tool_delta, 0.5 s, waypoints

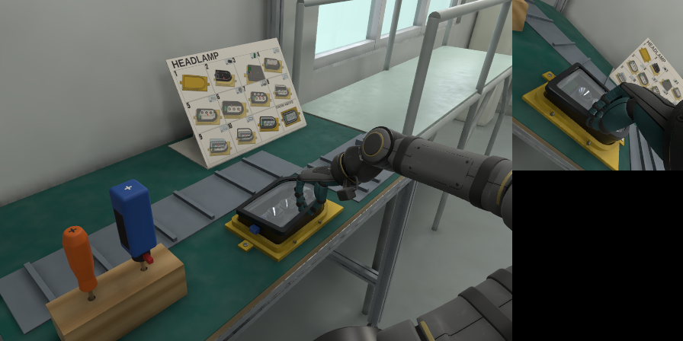R 103 448 610, -14 99 5, -71 -13 69, 6, tips 12 28 104, 18 45 106, 3 47 105. Base. Camera 507, 0 51 86, 100 -1 0

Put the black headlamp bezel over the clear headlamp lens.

R500500500500500500504t500498500i500502500m500503500 B500501500
